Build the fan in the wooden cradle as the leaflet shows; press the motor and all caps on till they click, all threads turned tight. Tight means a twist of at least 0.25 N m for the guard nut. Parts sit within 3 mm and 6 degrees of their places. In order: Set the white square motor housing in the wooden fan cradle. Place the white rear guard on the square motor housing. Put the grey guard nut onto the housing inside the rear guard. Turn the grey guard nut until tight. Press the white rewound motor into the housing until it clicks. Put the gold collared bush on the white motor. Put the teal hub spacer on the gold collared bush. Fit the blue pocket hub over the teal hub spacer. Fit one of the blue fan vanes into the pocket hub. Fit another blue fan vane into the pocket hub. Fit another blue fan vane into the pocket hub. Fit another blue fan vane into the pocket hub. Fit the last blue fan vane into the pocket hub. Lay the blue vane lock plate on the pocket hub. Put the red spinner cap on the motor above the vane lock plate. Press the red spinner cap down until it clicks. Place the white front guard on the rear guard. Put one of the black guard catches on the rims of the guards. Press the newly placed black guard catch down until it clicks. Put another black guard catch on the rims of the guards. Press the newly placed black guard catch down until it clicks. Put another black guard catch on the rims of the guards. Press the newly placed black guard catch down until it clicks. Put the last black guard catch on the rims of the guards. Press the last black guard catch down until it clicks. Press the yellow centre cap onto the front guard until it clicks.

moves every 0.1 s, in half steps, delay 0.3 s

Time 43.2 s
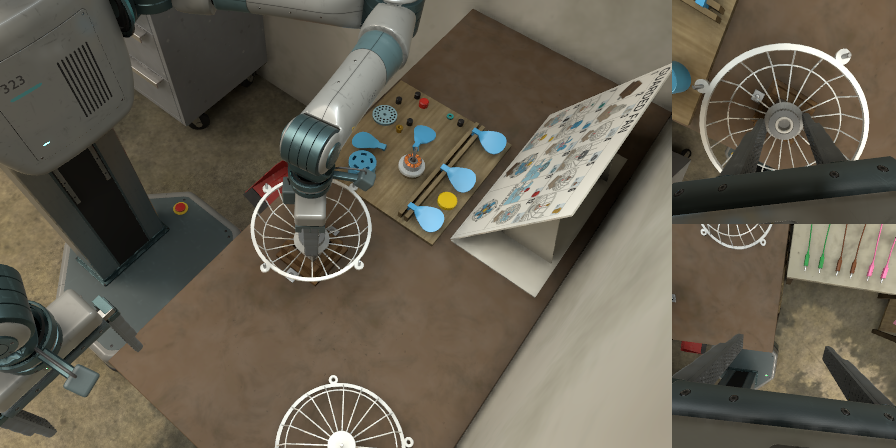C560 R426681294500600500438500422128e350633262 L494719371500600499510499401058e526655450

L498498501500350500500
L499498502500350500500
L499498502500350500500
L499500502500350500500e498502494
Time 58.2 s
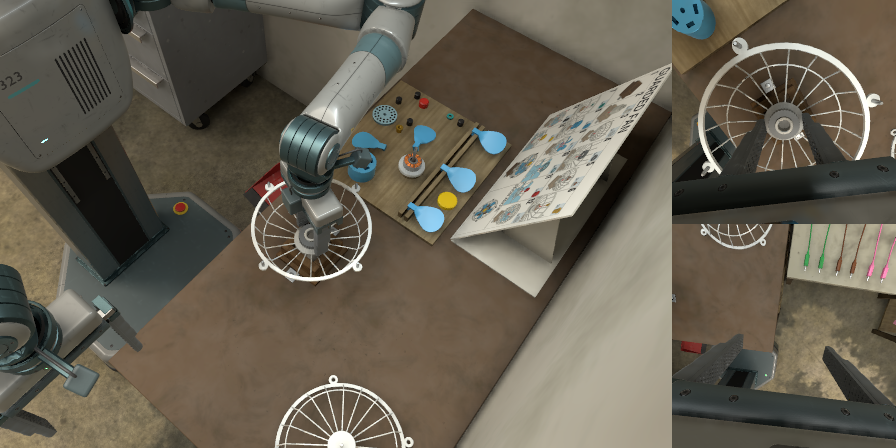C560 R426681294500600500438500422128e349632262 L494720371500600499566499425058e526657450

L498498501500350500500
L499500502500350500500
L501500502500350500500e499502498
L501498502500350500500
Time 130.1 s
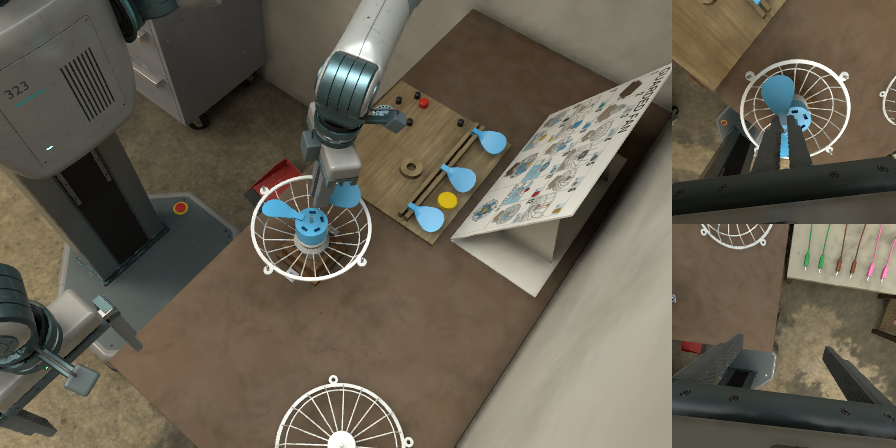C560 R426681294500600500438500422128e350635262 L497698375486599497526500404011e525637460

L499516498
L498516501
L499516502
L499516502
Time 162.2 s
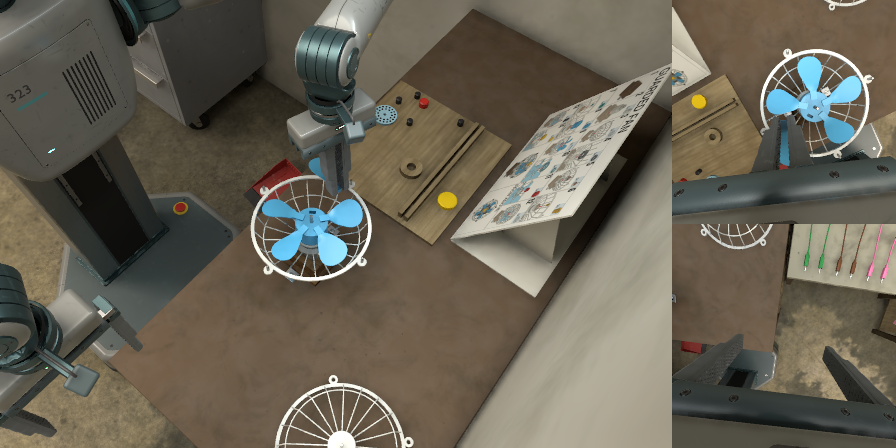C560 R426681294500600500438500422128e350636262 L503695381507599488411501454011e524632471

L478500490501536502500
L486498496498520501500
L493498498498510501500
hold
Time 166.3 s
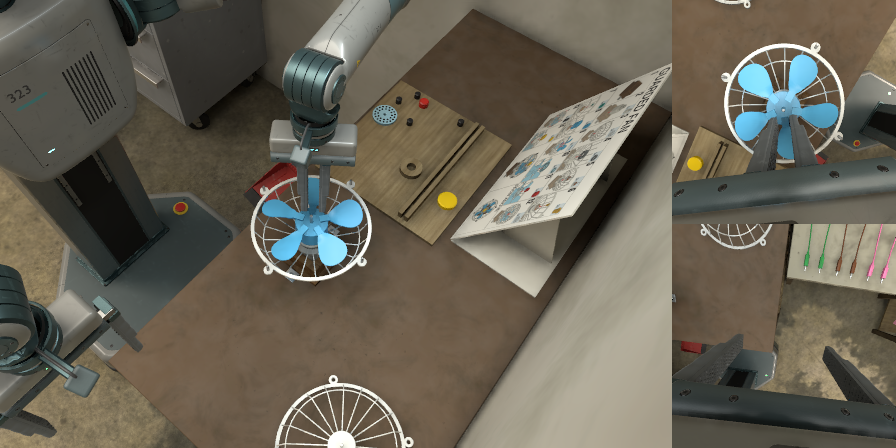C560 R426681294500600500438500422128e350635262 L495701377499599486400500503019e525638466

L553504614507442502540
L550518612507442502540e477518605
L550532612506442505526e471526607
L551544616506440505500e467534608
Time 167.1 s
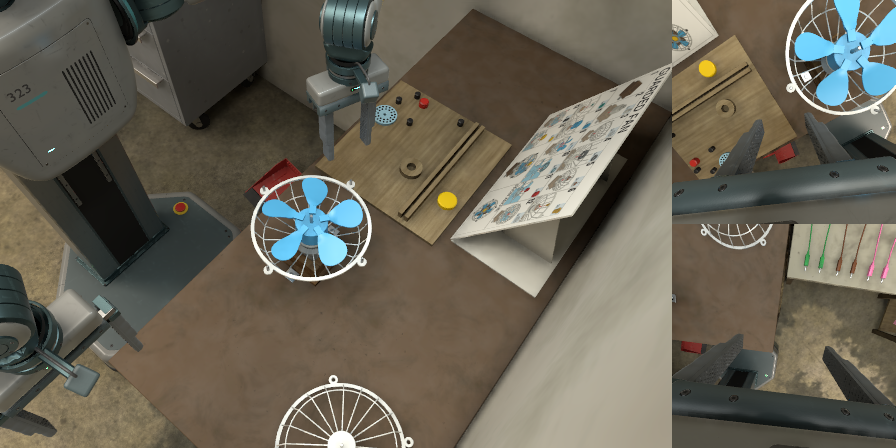C560 R426681294500600500438500422128e350636262 L511702412504600493417499444066e517641503

L553558622506436505500
L554558624505436503500
L550558621505438503500
L549554615505442503500
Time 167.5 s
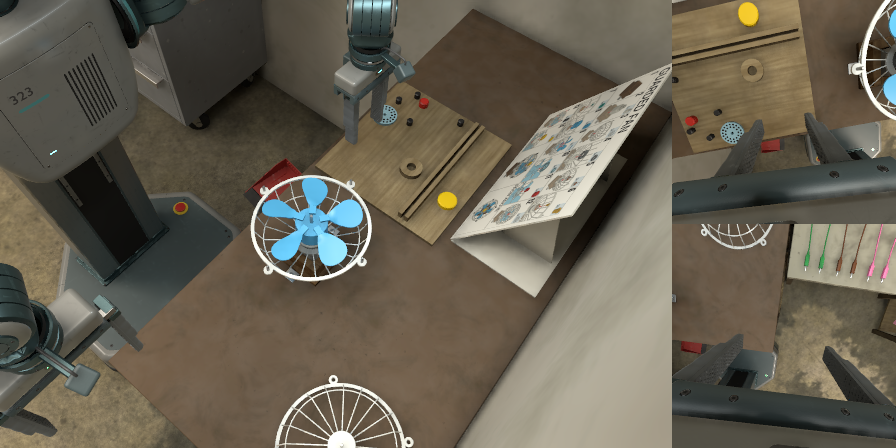C560 R426681294500600500438500422128e350636263 L520711431502600496441498419066e509648520

L542546598503450503500
L530534574503462503500
L519522549502474501500
hold
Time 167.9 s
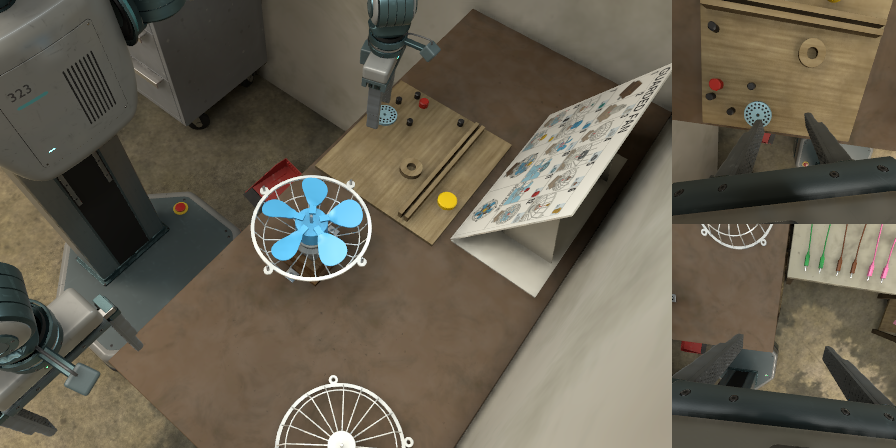C560 R426681294500600500438500422128e350635262 L528720447501600499468499405066e502653530

hold
hold
L498498501
hold
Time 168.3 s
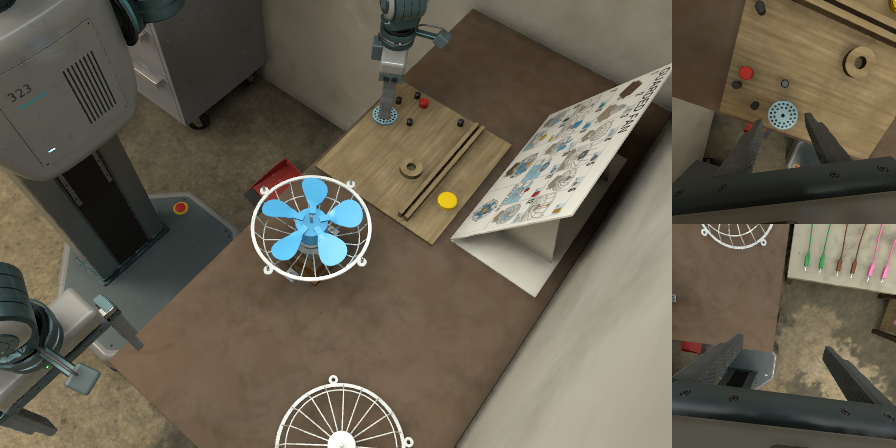C560 R426681294500600500438500422128e350635262 L532725457499600500486500401066e498655535

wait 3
L498496499
hold
hold
L498510499
L498522499
L498540499
L498548499499502498500
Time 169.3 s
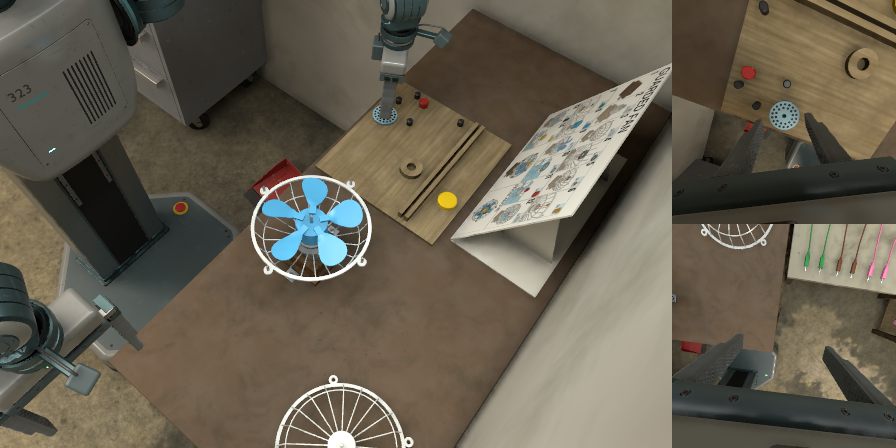C560 R426681294500600500438500422128e350635263 L532725457500600500486500401066e498655535

L498544501
L498530499
L498516499
hold
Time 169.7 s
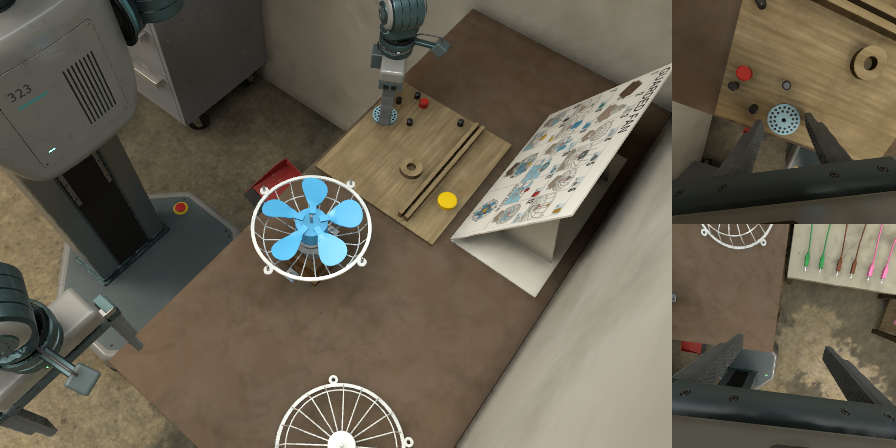C560 R426681294500600500438500422128e350635262 L532731457500600500486500401066e498655535

hold
L498498501
L498498501500500500460
L498498501500500500460
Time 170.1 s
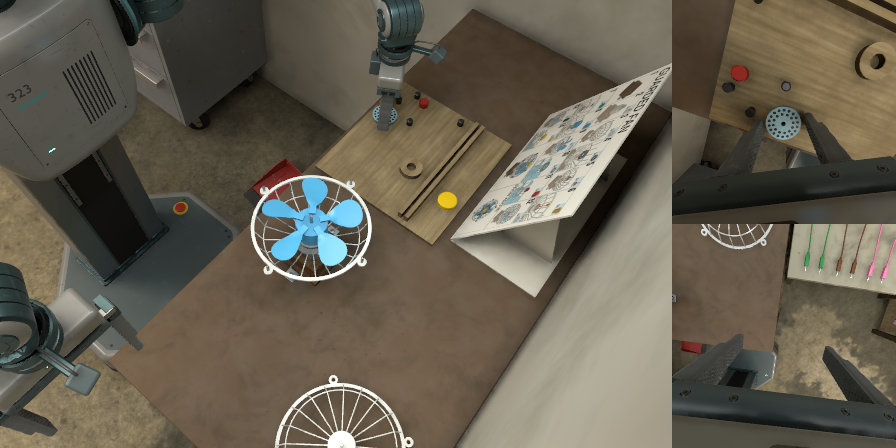C560 R426681294500600500438500422128e350635262 L532734457500600500485500401066e498656534

L498498501500500500460
L498498501500500500490
L498498501500500500490
L498498501500500500490
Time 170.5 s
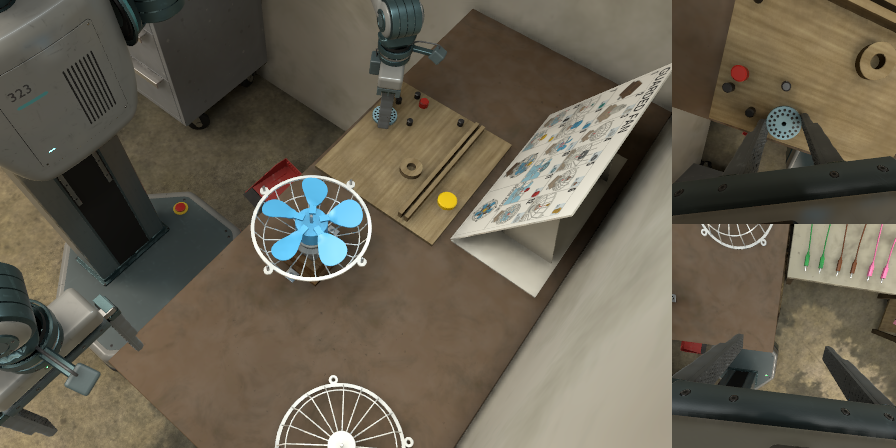C560 R426681294500600500438500422128e350635262 L532734457500600500485500401054e498656534

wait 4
L498484501
L497468497
L488442481
L477424459
L461420430500498500500e540472453
L449426405e553468432
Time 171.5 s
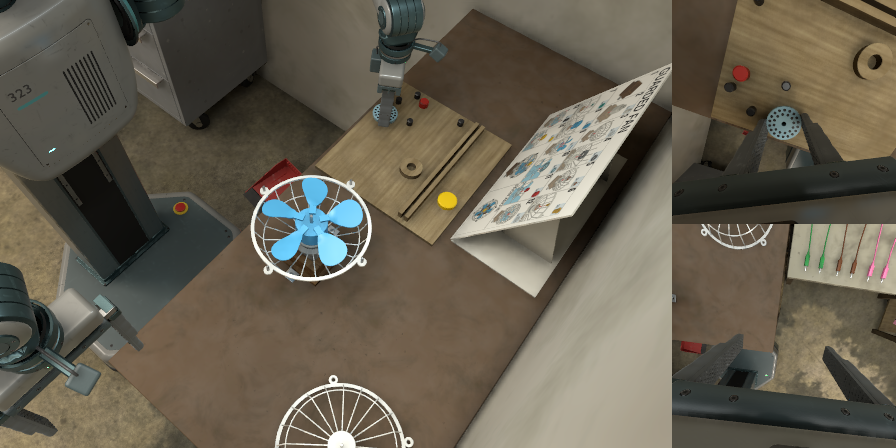C560 R426681294500600500438500422128e350635262 L532730456500600500485500401054e498656534

L440434389e564462414
L436438383500498500500e565462403
L435436380
L435438380500498500500
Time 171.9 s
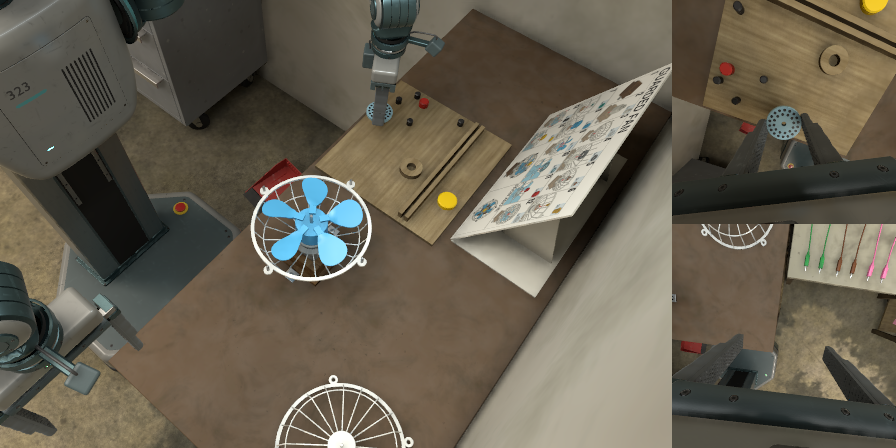C560 R426681294500600500438500422128e350635262 L525719443500600500486500401054e505651526

L435438380
L433438380501498502500
L433438380
L433440380e537446366
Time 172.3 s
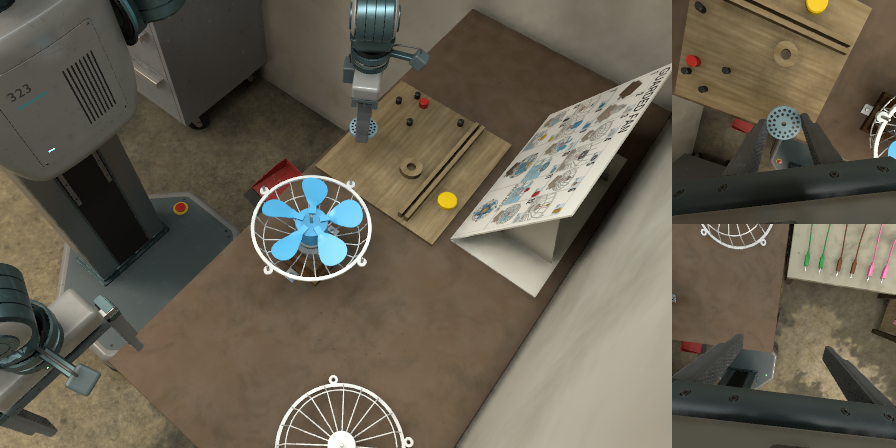C560 R426681294500600500438500422128e350635262 L517710427501600500487500401054e513646514

L434444378498498501500e530446362
L434452376e522448358
L431464374498498501500e516456351
L431476372498498501500e509464349
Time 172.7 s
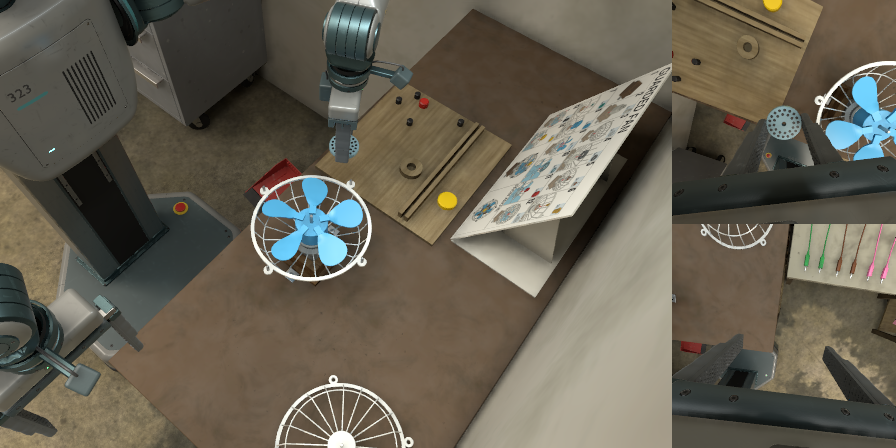C560 R426681294500600500438500422128e350635263 L505700405500600501488501401054e522636488

L432486376e502472351
L437492385498498501500e495480364
L450494410
L465496439
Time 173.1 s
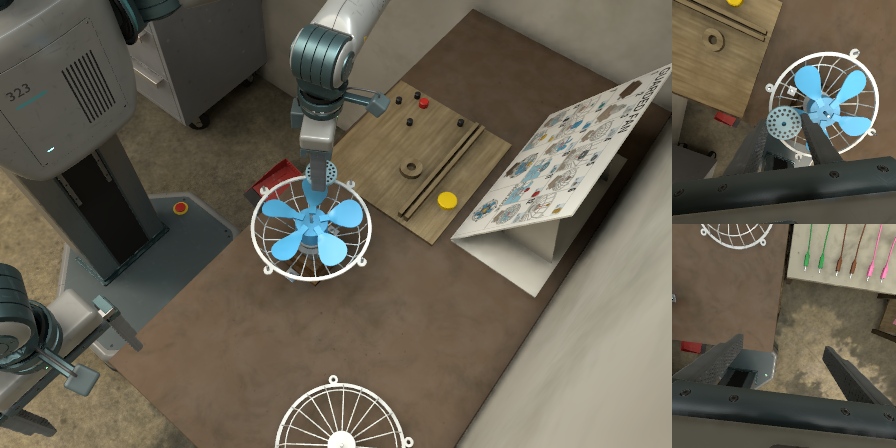C560 R426681294500600500438500422128e350635262 L496695387500600501489501401054e524631470

L480496466
L489498483
hold
hold
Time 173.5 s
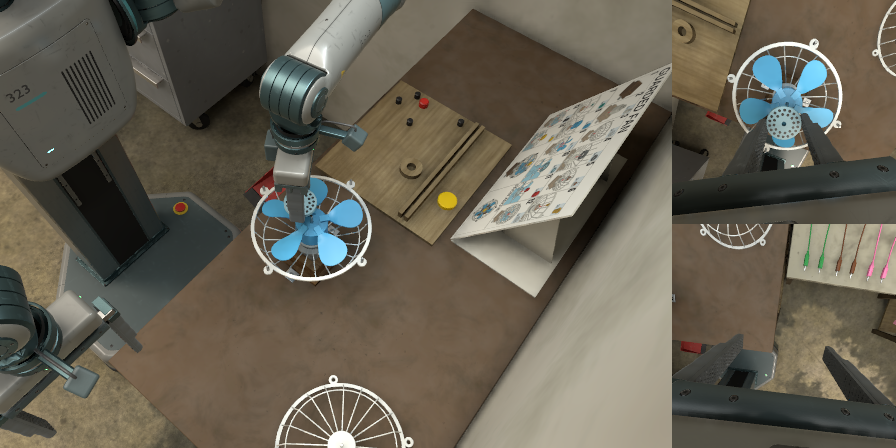C560 R426681294500600500438500422128e350635262 L488695373500600500490500401054e523628451

hold
hold
hold
hold
L501498504
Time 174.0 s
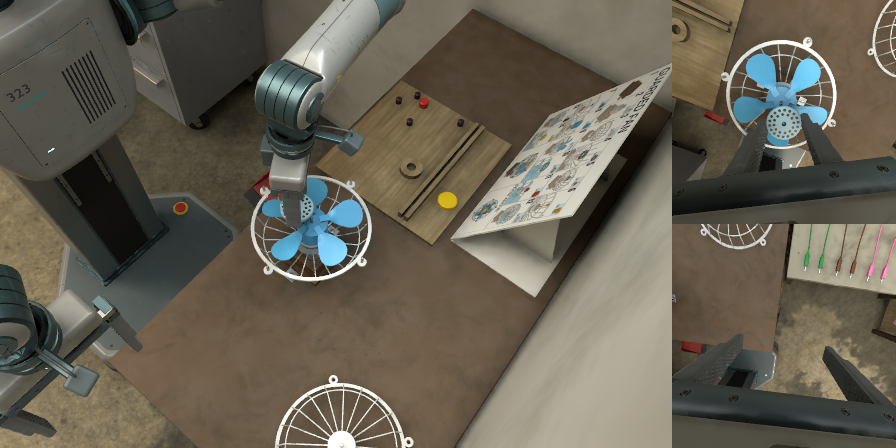C560 R426681294500600500438500422128e350635262 L488695371500600500490500401054e522628449

L502498506
hold
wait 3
L513502500
L527508498
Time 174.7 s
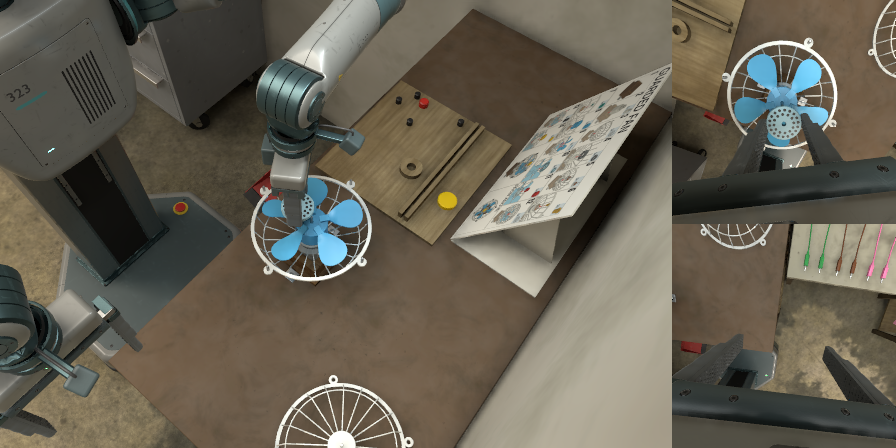C560 R426681294500600500438500422128e350635262 L488695372500600500490500401054e523628450

L533516499
L531524499
L519526501501500498500
L509524502
L502522501
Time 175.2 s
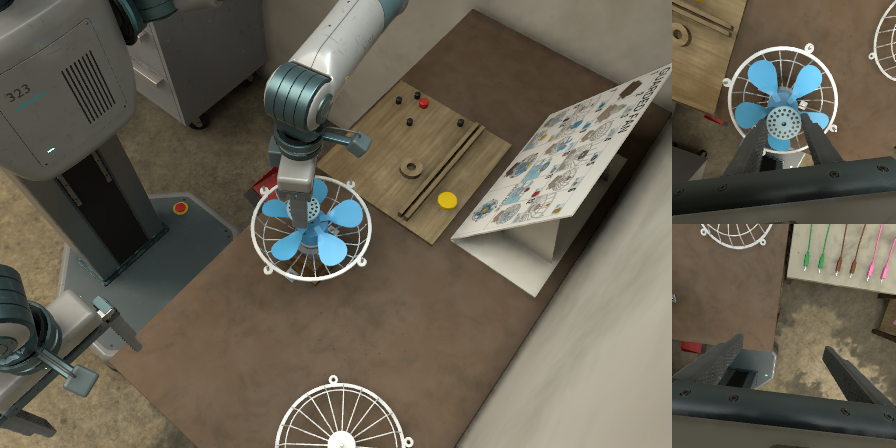C560 R426681294500600500438500422128e350635262 L492696371500600500490500401054e523630451

L500524500
L499524502
L499522502
L499514502
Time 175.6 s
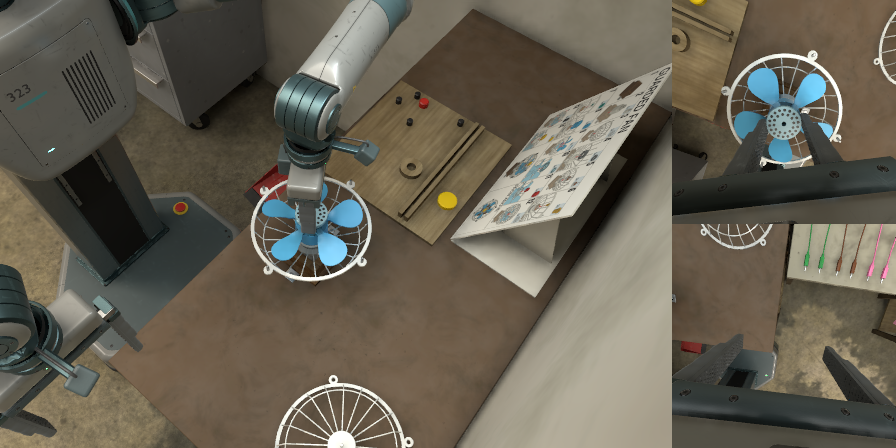C560 R426681294500600500438500422128e350635262 L494700371501600500490501401054e524632450

hold
hold
hold
L499500502500500500510
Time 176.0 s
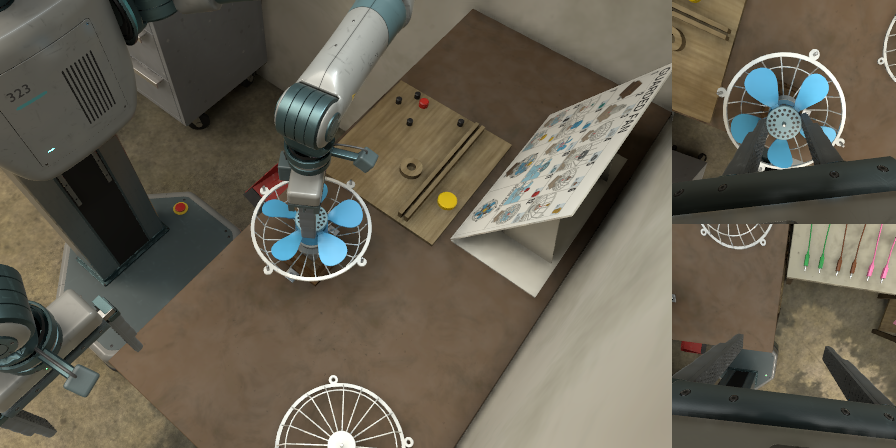C560 R426681294500600500438500422128e350635262 L494704371501600500490500401054e524634450

L499498502500500500509
hold
hold
hold
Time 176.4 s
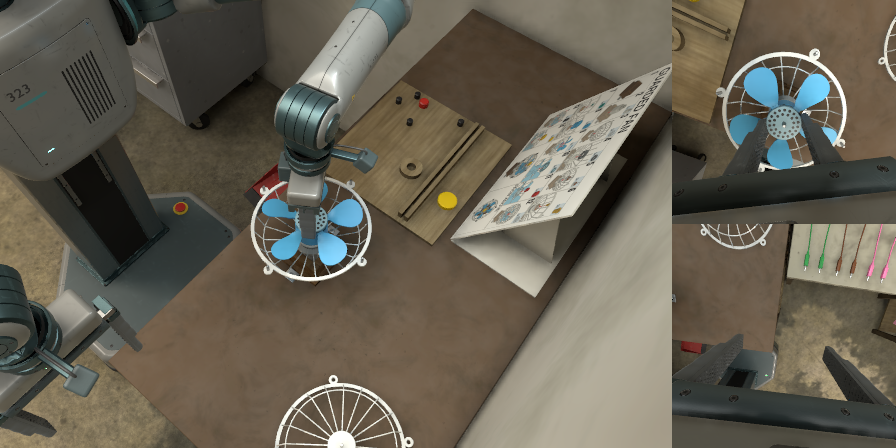C560 R426681294500600500438500422128e350635262 L494704371501600500490500401056e524634450

L501484502
L502470506500498500500e496482507
L517452528498486501500e498474534
L534446557500472500500e499474567
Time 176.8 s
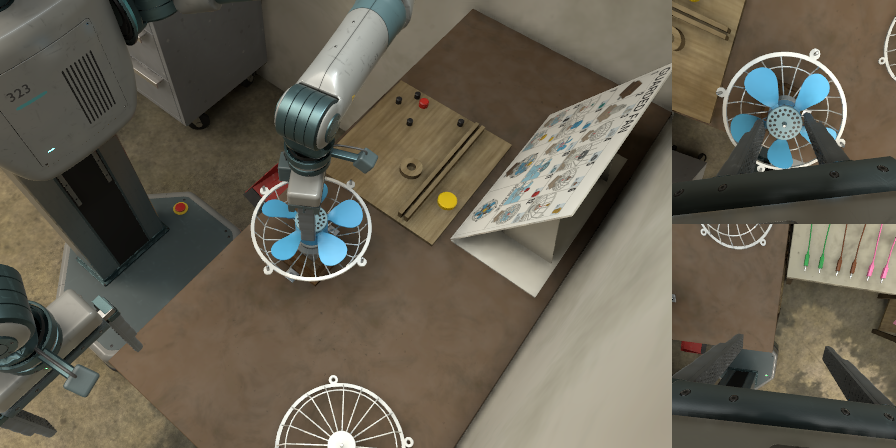C560 R426681294500600500438500422128e350635262 L494704371501600501490501401063e524634450

L553460587500456500500e501486600
L565484606500448500500e500504619
L572504616501442502500e496518628
L573514618501440502469e493526631
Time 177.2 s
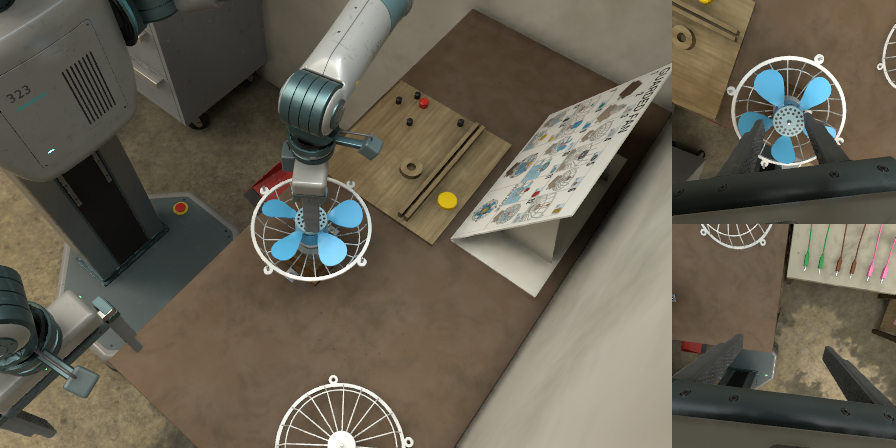C560 R426681294500600500438500422128e350635262 L496698374501600500496500400063e524630455

L573522620500440500500e488530629
L574528622500440500500e481534627
L574534622502438499500
L574538622502438499500
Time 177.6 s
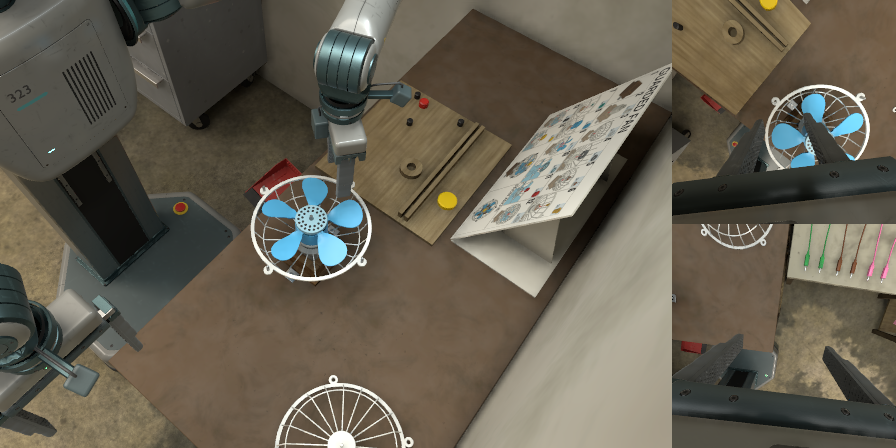C560 R426681294500600500438500422128e350635262 L508697393500600500529500404039e523633480

L576540621502436499500
L576542623500436500500
L576544623499436498500
L575544626501438498500e455534595
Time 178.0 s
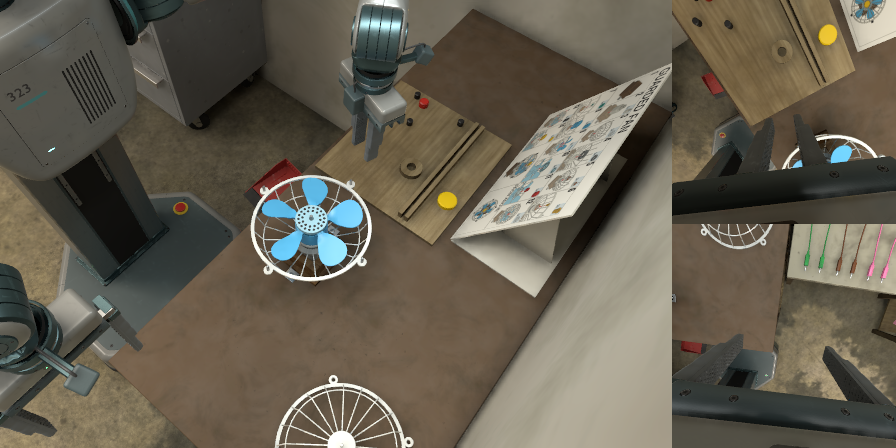C560 R426681294500600500438500422128e350635262 L520703412499600500559500419032e518639500

L574544624501438498500
L576542623502438499500
L576542623502438499500
L576542623502438499500
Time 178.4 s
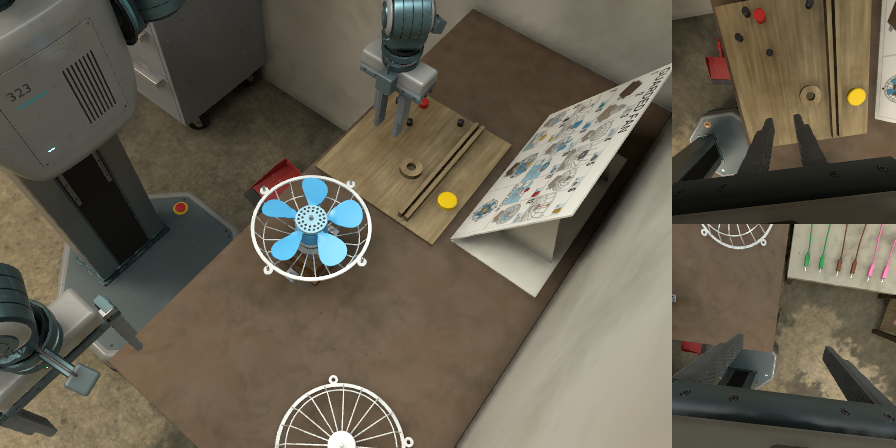C560 R426681294500600500438500422128e350635262 L533710432500600500583500445032e511646516

L573542620501440498500
L566538610499444498500
L551528587499456498500
L535518561501468498500
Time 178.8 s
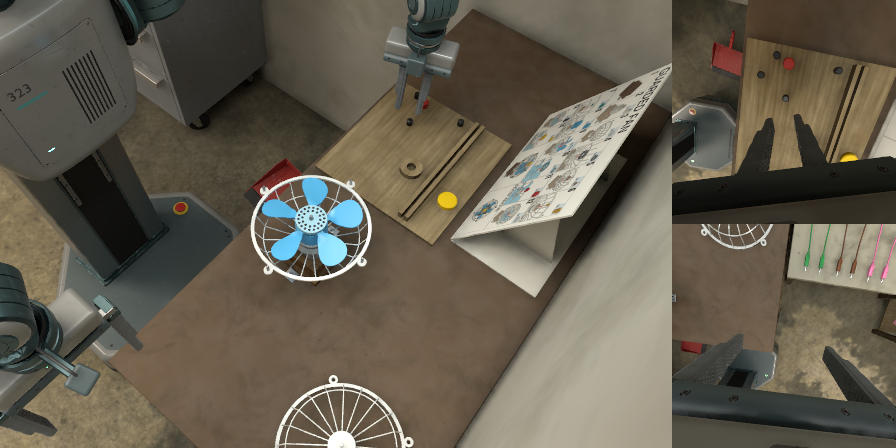C560 R426681294500600500438500422128e350635262 L545717451499600500597501476032e504651527

L521510535502482499500
L511504517502490499500
L505500509
hold
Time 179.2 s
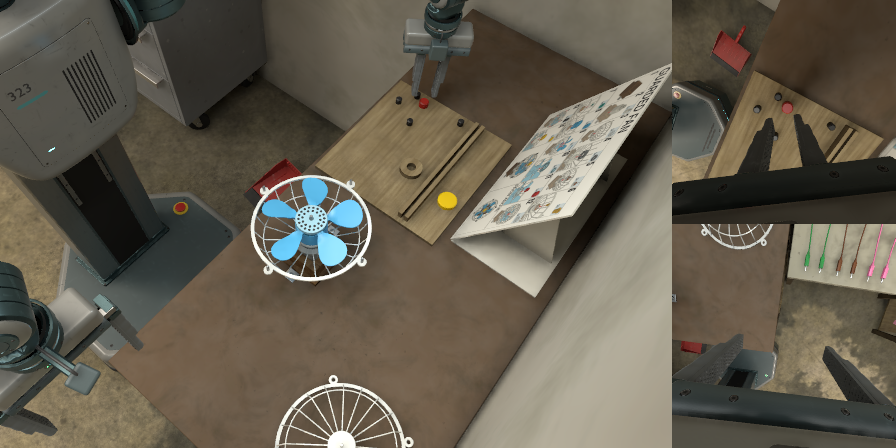C560 R426681294500600500438500422128e350635262 L554722465500600499600500500032e501653532

hold
hold
hold
hold
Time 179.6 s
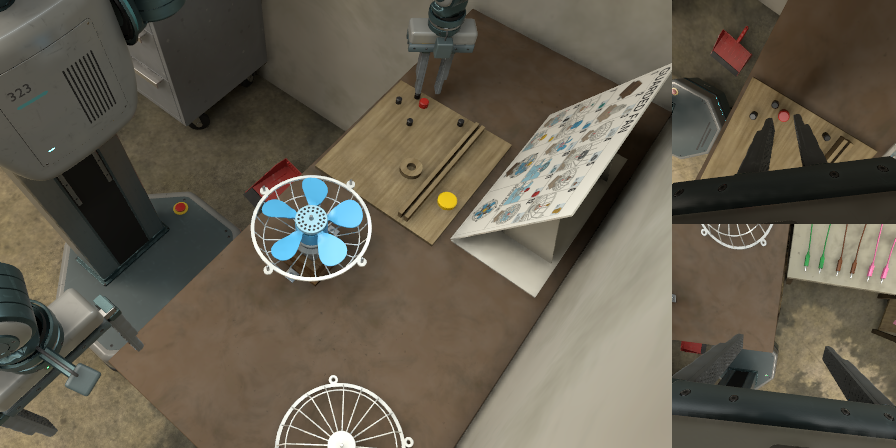C560 R426681294500600500438500422128e350635262 L555723466500600500600500503032e500653532

hold
L497496497
hold
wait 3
L496510499
